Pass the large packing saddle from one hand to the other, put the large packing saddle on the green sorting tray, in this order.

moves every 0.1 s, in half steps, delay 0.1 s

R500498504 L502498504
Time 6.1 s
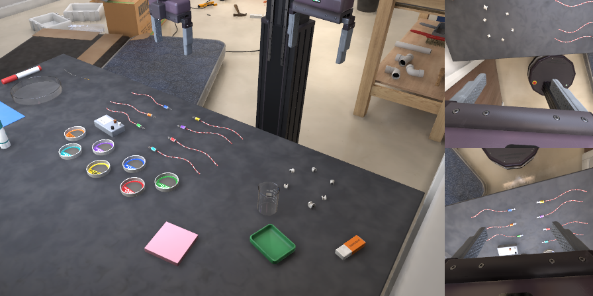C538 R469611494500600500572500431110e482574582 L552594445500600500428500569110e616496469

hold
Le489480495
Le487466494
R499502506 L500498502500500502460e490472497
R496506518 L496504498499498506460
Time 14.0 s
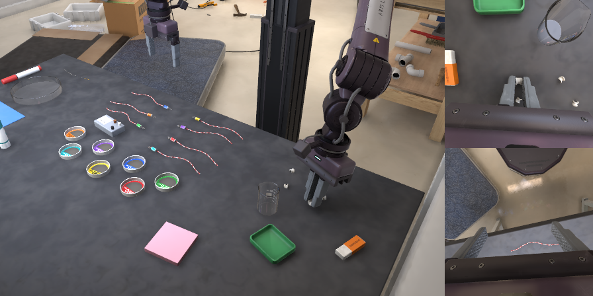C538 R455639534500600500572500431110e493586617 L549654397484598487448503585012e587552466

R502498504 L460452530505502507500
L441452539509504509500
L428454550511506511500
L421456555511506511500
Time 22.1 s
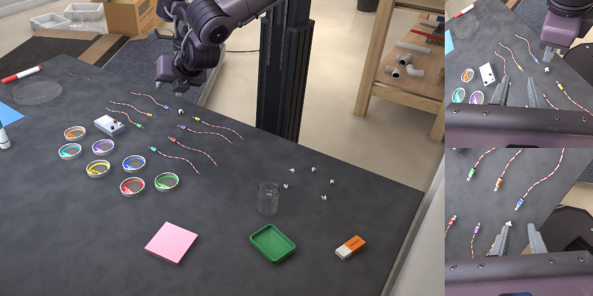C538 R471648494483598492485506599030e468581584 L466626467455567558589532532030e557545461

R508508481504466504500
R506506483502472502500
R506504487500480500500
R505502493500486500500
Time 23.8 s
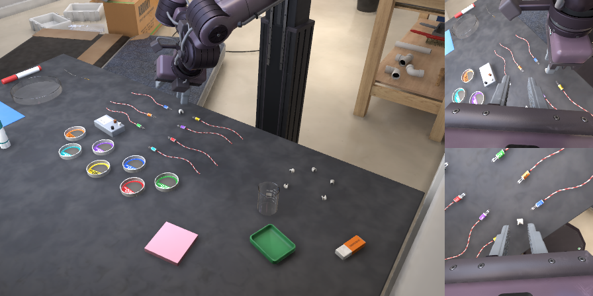C538 R473650490483598490464504593030e465578578 L466625467455567558589532532030e558545460

R498514504
R498522504500498502495
R496528502
R496526502500498500496
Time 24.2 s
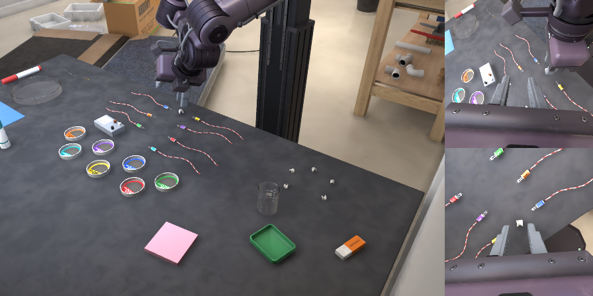C538 R472654490482598490463503593025e463577577 L466625467455567558589532532030e558545460

R496522502
R498514502
R500508502
R500502502
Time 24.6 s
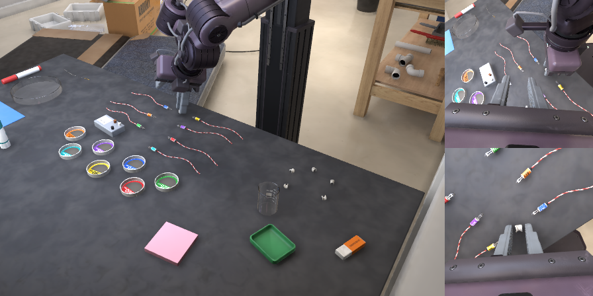C538 R472659489482598490462503593021e463576576 L466625467455567558589532532030e558545461

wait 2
R500498504500500500495
hold
R500500502500500500495
hold
R500498502500500500495
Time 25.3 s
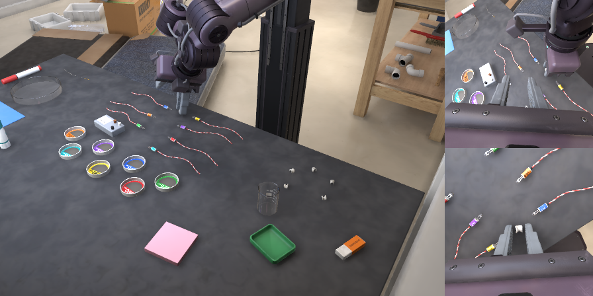C538 R471659489482598490462503593016e463576575 L466625467455567558589532532030e558545461

R500498504500500500495
hold
R500498504498500500495
R502498502498500500495
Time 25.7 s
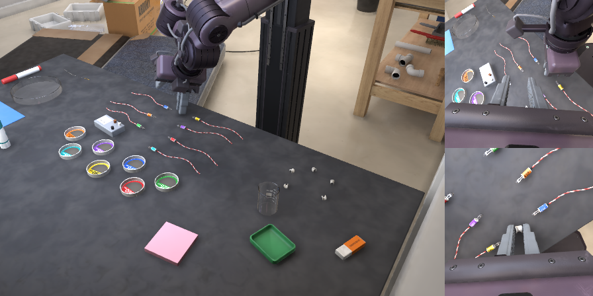C538 R471659490482598490462503593012e463576576 L466625467455567558589532532030e558545461

R502498502500500500500
hold
R500498502500500500496
hold
hold
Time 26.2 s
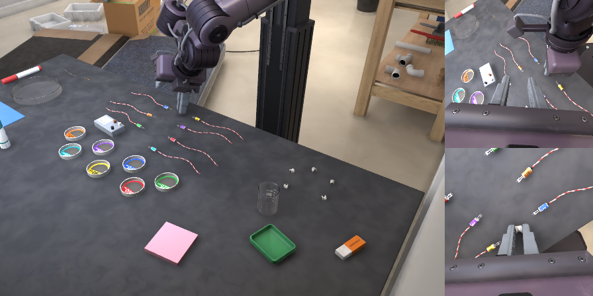C538 R472659489482598490462503593012e463576576 L466625467455567559589532532030e558545460

R500490502 L506498497
R500478502498500500500 L512498487
R498468496494498499500 L521498474
R500462486488496497500 L526496467
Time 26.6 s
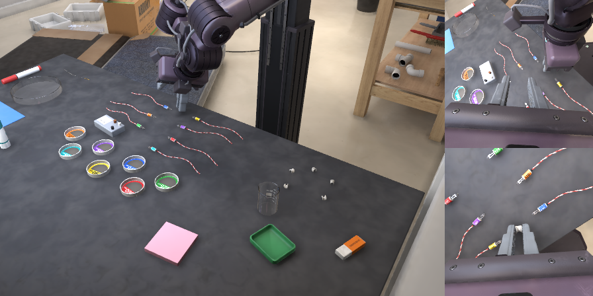C538 R471655489483598488462505592012e462577577 L468626464455567559589532532030e558544460

R499458474478496495500 L531496463
R500458464470494494500 L528498465
R499460460467492492500 L521498472
R499460458465492492500 L514496484
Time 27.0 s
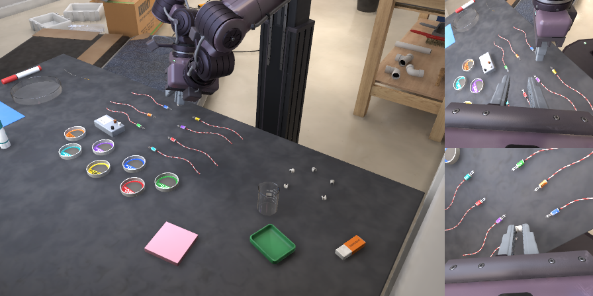C538 R471646481488594468458524588012e456576581 L474625455454567558589532532030e557542459

R499460456465492492500 L508498497
R501458456465492492500
R501456454465492492500 L502498504
R501454454464492494500
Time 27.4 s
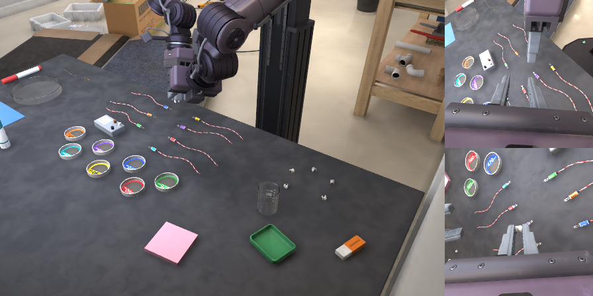C538 R471637470496583444456549575012e449573585 L475625454455567558589532532030e557541459

R503456456466494494500
R502460462468494494500
R501468472476496495500
R500478484486498498500
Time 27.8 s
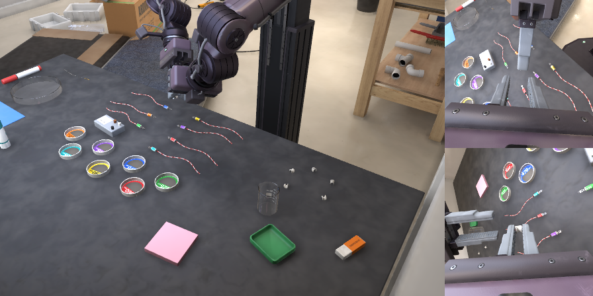C538 R472629462502569427455566561012e447572587 L475625454455567558589532532030e557541459

R501488494492498499500
hold
hold
hold
hold
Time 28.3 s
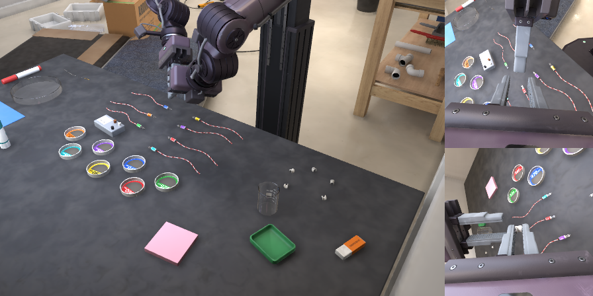C538 R472628460503566425455568558012e446572587 L475625454455567558589532532030e557541459

L497504510498500500494
L492510515
L489516521
L487518523
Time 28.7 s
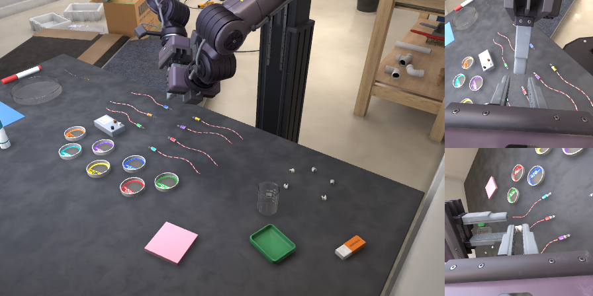C538 R472628460503566425455568558012e446572587 L473628457455568558589532532024e556543460

L490514519
L493508511
L497502508
hold
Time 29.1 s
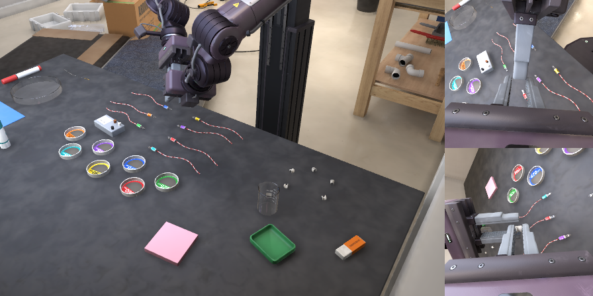C538 R472628460503566425455568558012e446572587 L471630459455568558589532532024e555544461

hold
L502498504498500500495
hold
L502498504500500500495
